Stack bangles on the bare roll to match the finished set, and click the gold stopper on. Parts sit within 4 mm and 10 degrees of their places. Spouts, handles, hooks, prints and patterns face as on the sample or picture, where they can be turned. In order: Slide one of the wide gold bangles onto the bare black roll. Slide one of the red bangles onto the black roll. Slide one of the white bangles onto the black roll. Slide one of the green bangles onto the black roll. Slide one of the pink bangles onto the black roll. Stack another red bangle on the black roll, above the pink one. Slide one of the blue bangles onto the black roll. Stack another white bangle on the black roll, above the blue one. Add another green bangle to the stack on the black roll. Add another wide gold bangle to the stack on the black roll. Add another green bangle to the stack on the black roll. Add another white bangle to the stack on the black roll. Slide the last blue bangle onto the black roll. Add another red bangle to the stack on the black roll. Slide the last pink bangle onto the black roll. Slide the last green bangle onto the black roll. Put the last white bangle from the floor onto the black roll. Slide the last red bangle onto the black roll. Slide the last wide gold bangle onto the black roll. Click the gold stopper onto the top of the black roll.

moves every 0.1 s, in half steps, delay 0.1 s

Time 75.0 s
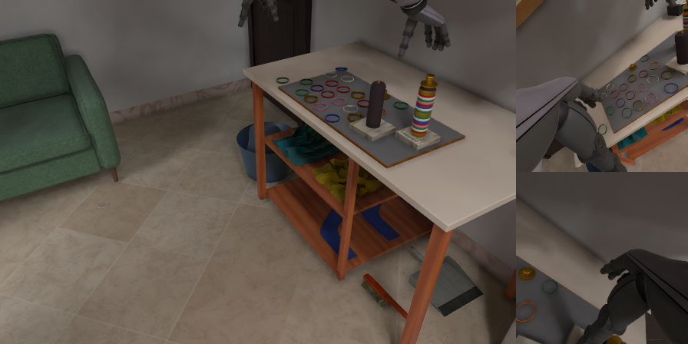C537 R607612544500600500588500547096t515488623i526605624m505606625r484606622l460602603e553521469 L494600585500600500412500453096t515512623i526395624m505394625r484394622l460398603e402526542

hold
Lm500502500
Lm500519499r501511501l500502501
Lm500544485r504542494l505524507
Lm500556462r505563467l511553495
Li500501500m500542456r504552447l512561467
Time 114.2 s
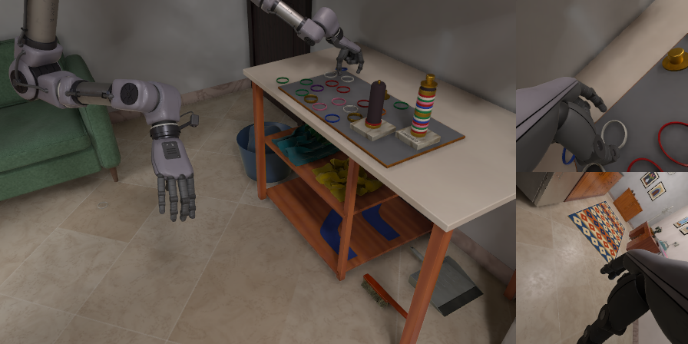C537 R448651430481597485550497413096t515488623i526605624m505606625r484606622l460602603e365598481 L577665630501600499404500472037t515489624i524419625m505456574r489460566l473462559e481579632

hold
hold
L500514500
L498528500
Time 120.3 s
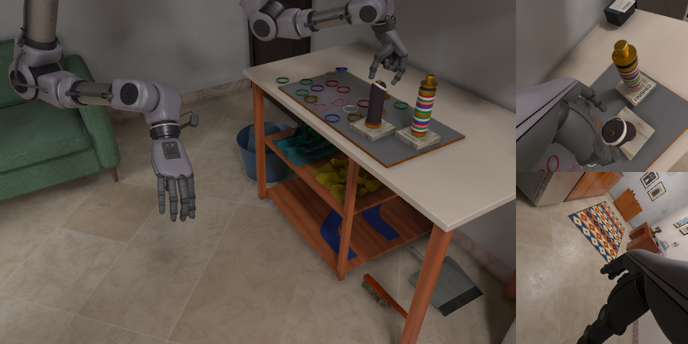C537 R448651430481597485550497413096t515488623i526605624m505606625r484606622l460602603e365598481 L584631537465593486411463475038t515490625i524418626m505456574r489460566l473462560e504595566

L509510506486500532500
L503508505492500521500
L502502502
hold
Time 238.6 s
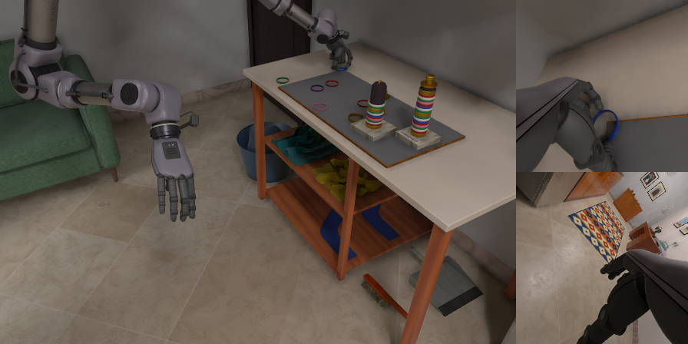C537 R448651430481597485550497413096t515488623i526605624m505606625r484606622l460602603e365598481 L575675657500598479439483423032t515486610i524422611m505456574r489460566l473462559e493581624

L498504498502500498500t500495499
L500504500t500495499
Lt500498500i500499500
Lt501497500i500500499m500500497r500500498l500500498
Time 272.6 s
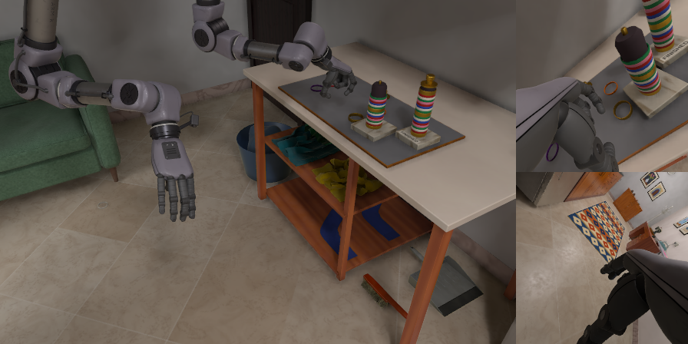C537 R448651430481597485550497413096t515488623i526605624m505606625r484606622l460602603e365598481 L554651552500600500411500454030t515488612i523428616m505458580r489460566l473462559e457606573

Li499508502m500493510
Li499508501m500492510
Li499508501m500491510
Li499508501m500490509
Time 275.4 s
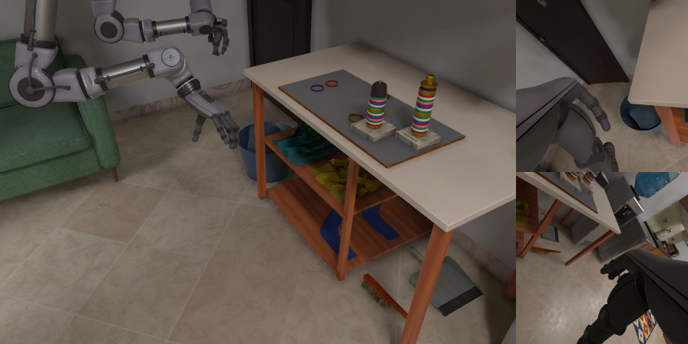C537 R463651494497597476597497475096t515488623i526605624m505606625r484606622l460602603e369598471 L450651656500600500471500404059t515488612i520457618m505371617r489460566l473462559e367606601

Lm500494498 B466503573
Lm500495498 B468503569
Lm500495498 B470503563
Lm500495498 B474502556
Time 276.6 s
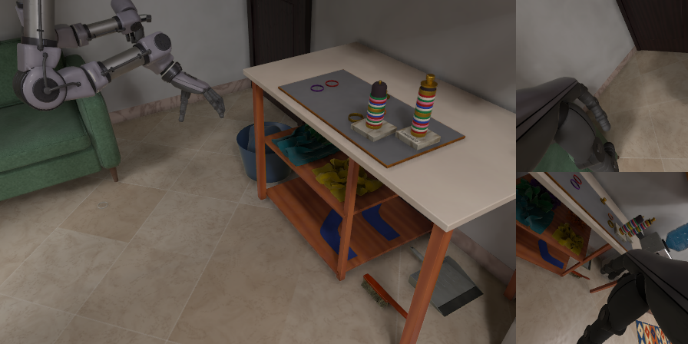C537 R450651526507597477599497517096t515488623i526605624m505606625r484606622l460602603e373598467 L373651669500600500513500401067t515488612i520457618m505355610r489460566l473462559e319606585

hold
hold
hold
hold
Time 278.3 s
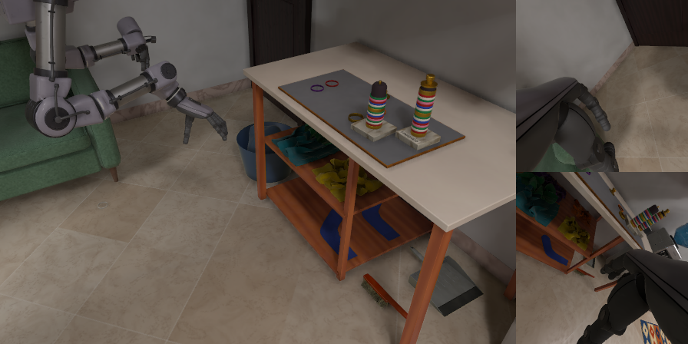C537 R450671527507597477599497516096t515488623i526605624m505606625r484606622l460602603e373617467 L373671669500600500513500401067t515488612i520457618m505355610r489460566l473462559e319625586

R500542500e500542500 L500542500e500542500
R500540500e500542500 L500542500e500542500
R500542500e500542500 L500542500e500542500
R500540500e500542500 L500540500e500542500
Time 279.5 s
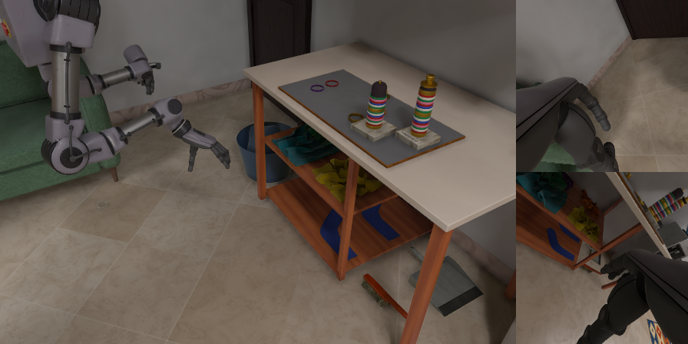C537 R450698527507597477599497516096t515488623i526605624m505606625r484606622l460602603e373643467 L373698669500600500513500401067t515488612i520457618m505355610r489460566l473462559e319651586

R500540500e500542500 L500540500e500544500
R500532500e502542498 L500532500e500544500
R500522500e503532496 L500522500e500532500
Re502516498 Le500516500
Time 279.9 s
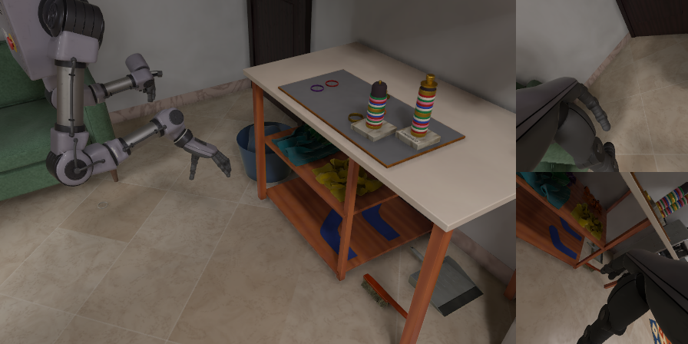C537 R450706527507597477599497517096t515488623i526605624m505606625r484606622l460602603e373652467 L373706669500600500513500401067t515488612i520457618m505355610r489460566l473462559e319660586

hold
L500502500
hold
hold
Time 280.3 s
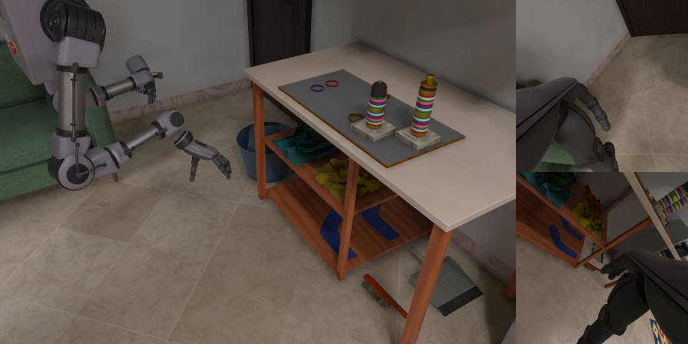C537 R450707527507597477599497517096t515488623i526605624m505606625r484606622l460602603e373654467 L373707669500600500513500401067t515488612i520457618m505355610r489460566l473462559e319662586

hold
R500504500 L500504500
R500512500e500512500 L500512500e500512500
R500524500e500524500 L500522500e500524500
R500534500e500534500 L500532500e500534500
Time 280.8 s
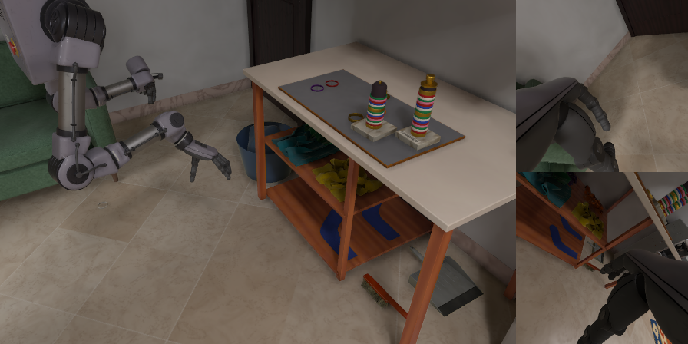C537 R450708527507597477599497517096t515488623i526605624m505606625r484606622l460602603e373655467 L373708669500600500513500401067t515488612i520457618m505355610r489460566l473462559e319663586

R500540500e500538500 L500540500e500538500
R500550500e498542502 L500550500e500542500
R500550500e498542502 L500550500e500542500
R500550500e498544502 L500550500e500544500
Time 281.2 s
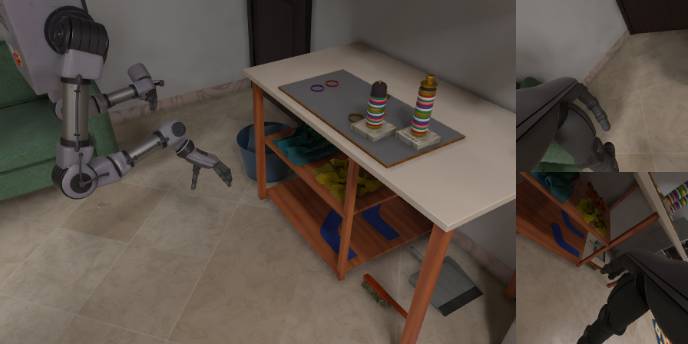C537 R450717527507597477599497517096t515488623i526605624m505606625r484606622l460602603e373663467 L373717669500600500513500401067t515488612i520457618m505355610r489460566l473462559e319671586

R500544500e500544500 L500546500e500544500
R500542500e500542500 L500542500e500542500
R500540500e500542500 L500540500e500542500
R500540500e500542500 L500540500e500542500
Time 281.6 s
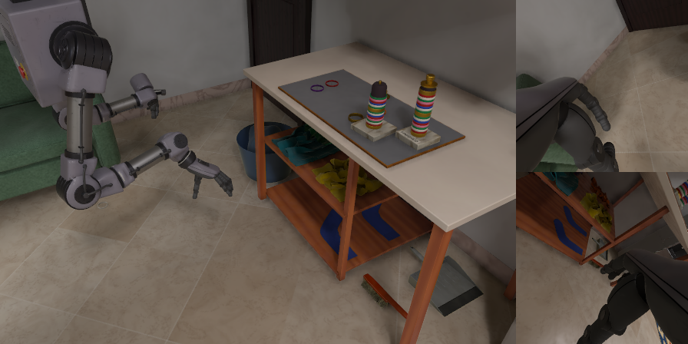C537 R450727527507597477599497516096t515488623i526605624m505606625r484606622l460602603e373672467 L373727669500600500513500401067t515488612i520457618m505355610r489460566l473462559e319680586

R500544500e500544500 L500544500e500542500
R500544500e500544500 L500544500e500544500
R500542500e500544500 L500542500e500544500
R500544500e500544500 L500544500e500544500
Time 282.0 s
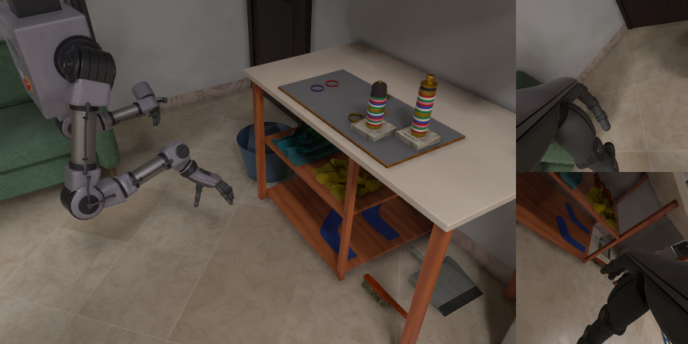C537 R450736527507597477599497516096t515488623i526605624m505606625r484606622l460602603e373681467 L373736669500600500513500401067t515488612i520457618m505355610r489460566l473462559e319689586

R500544500e500544500 L500544500e500544500
R500544500e500544500 L500544500e500544500
R500544500e500544500 L500544500e500544500
R500540500e500542500 L500540500e500542500
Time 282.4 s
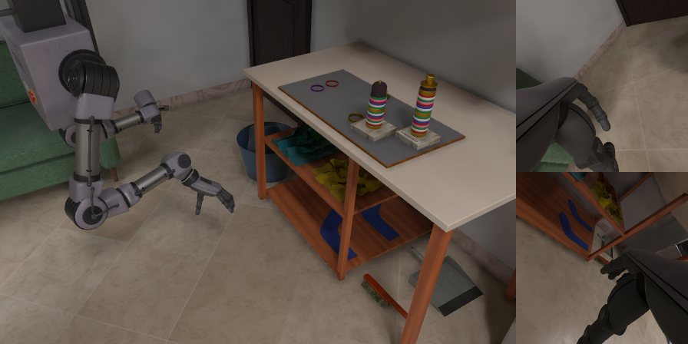C537 R450745527507597477599497517096t515488623i526605624m505606625r484606622l460602603e373690467 L373745669500600500513500401067t515488612i520457618m505355610r489460566l473462559e319698586

R500542500e500542500 L500542500e500542500
R500542500e500542500 L500542500e500542500
R500540500e500542500 L500540500e500542500
R500542500e500544500 L500544500e500544500
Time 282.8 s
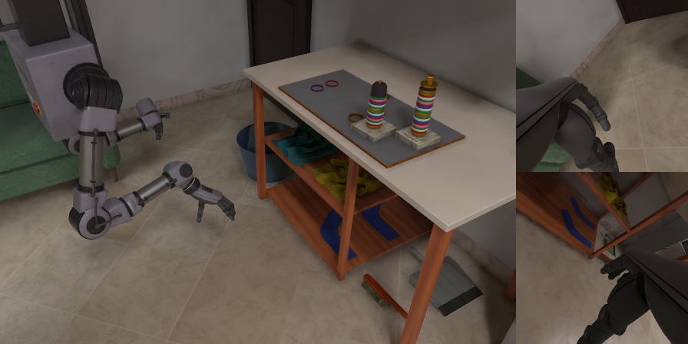C537 R450754527507597477599497517096t515488623i526605624m505606625r484606622l460602603e373699467 L373754669500600500513500401067t515488612i520457618m505355610r489460566l473462559e319707586

R500542500e500544500 L500542500e500544500
R500534500e502542498 L500534500e500542500
R500524500e503536496 L500524500e500536500
R500514500e502520498 L500514500e500522500
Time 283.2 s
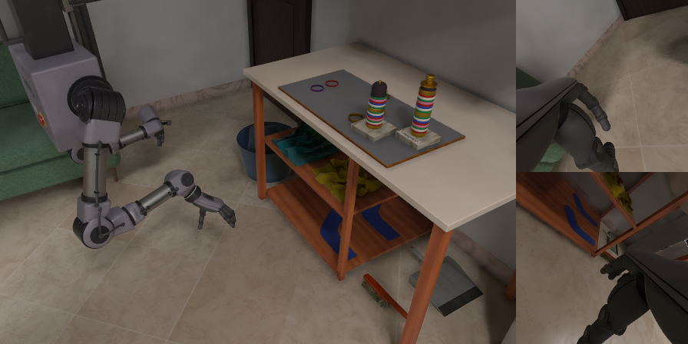C537 R450762527507597477599497517096t515488623i526605624m505606625r484606622l460602603e373708467 L373762669500600500513500401067t515488612i520457618m505355610r489460566l473462559e319716586

hold
hold
L480510486497504495500
L457520470494510491500
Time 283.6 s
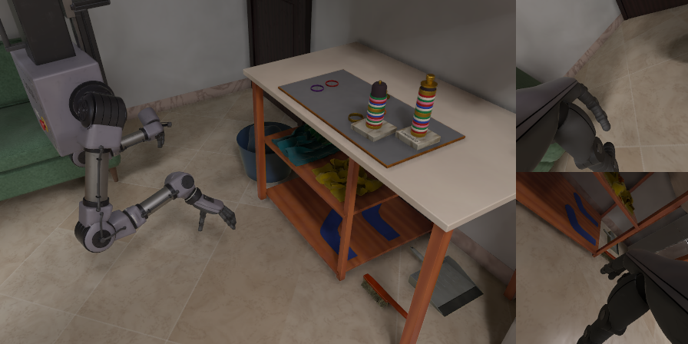C537 R450764527507597477599497517096t515488623i526605624m505606625r484606622l460602603e373711467 L373764669500600500513500401067t515488612i520457618m505355610r489460566l473462559e319719586

L431532453490514490500
L418536445488518490500
L415536442486520489500
L415536442483520491500
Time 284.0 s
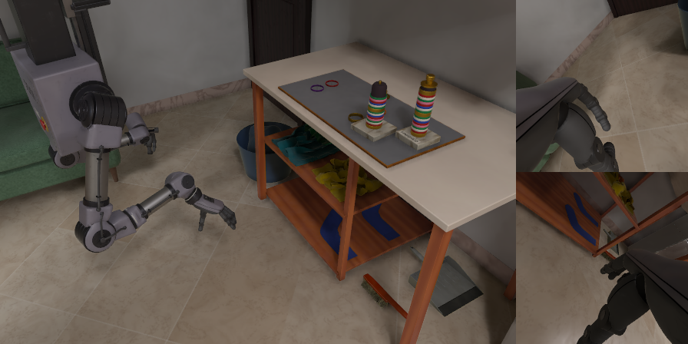C537 R450764527507597477599497517096t515488623i526605624m505606625r484606622l460602603e373711467 L361769660506600493503493400067t515488612i520457618m505355610r489460566l473462559e301716580

L416536445483520493500
L414536446481518495500
L412536446479516494500
L412536444477514494500
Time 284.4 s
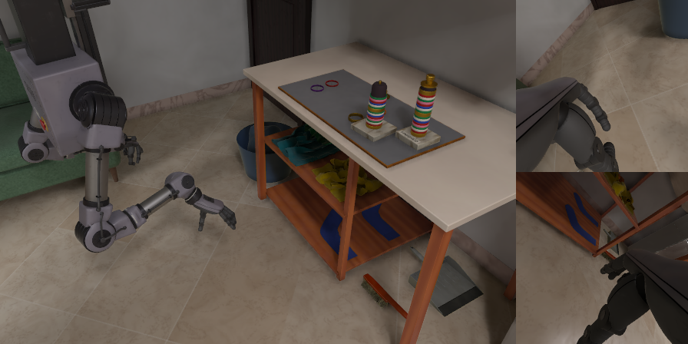C537 R450764527507597477599497517096t515488623i526605624m505606625r484606622l460602603e373711467 L343777648510597480488481403067t515488612i520457618m505355610r489460566l473462559e277706579

L413538442472510495500
L415538442471506493500
L419540443471498491500
L421542441471490491500
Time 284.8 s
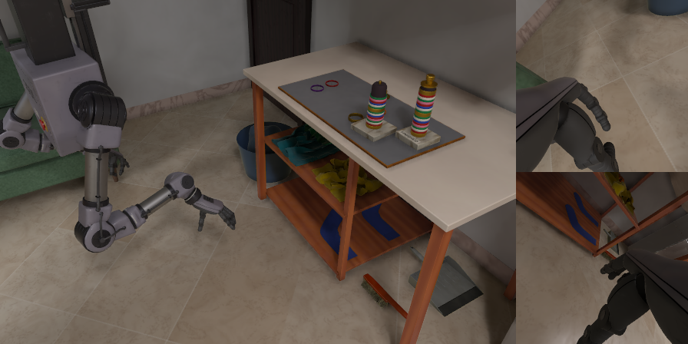C537 R450764527507597477599497517096t515488623i526605624m505606625r484606622l460602603e373711467 L325784635512592461479464409067t515488612i520457618m505355610r489460566l473462559e260693584

L427542442471482489500
L435540444475476490500
L444540449479472490500
L451540455481468491500
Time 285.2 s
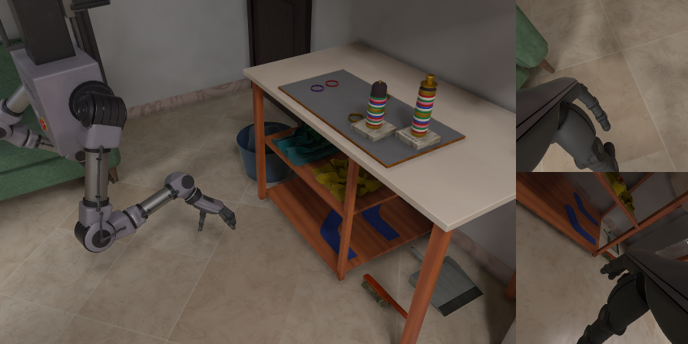C537 R450764527507597477599497517096t515488623i526605624m505606625r484606622l460602603e373711467 L310793623524581446486448416067t515488612i520457618m505355610r489460566l473462559e253685585

L464540465485466491500
L474542475489466492500
L484548487493466493500
L491552494495464493500
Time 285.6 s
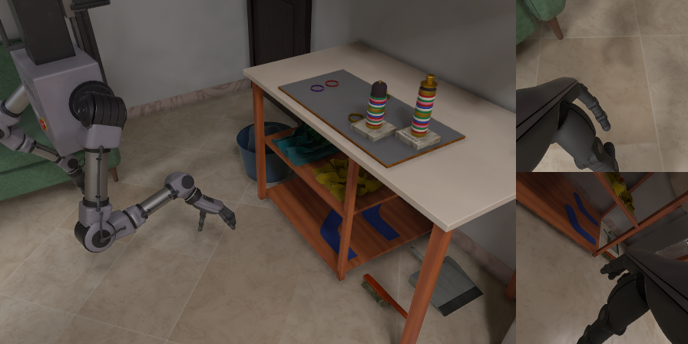C537 R450764527507597477599497517096t515488623i526605624m505606625r484606622l460602603e373711467 L302801615542573446502439420067t515488612i520457618m505355610r489460566l473462559e253685582

L498554502495464493500
L501554508497464493500
L504548513499470496500
L504536513500478498500
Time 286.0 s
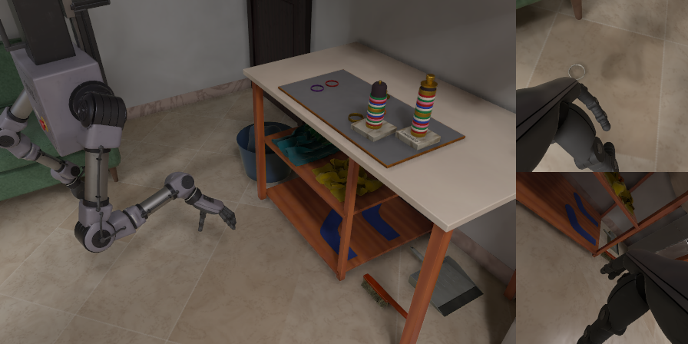C537 R450764527507597477599497517096t515488623i526605624m505606625r484606622l460602603e373711467 L302812615559568457519436425067t515488612i520457618m505355610r489460566l473462559e260693580

L503522509
hold
hold
hold
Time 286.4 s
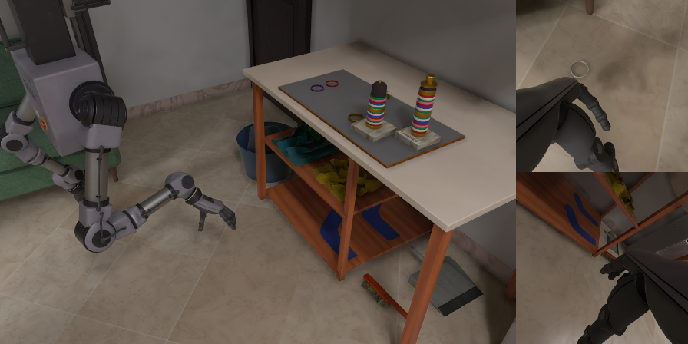C537 R450764527507597477599497517096t515488623i526605624m505606625r484606622l460602603e373711467 L303817617564567463525436428067t515488612i520457618m505355610r489460566l473462559e264697581

L492504523504500503500
L485508548505502507500
L484516566506500509500
L484526566505496509500
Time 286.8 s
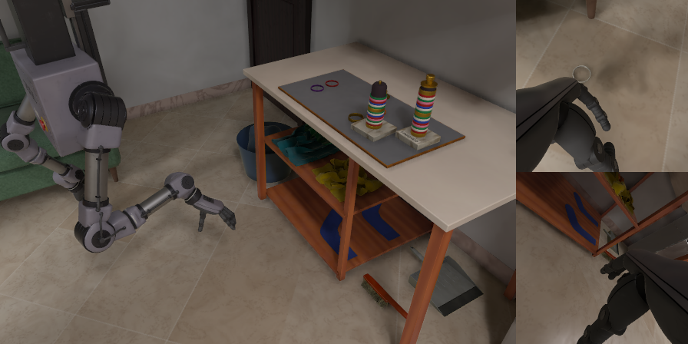C537 R450764526507597477599497517096t515488623i526605624m505606625r484606622l460602603e373711467 L301818621562569464526438426067t515488612i520457618m505355610r489460566l473462559e265698583

L492528547503494509500
L499524518501494506500
L502516498
L501508496
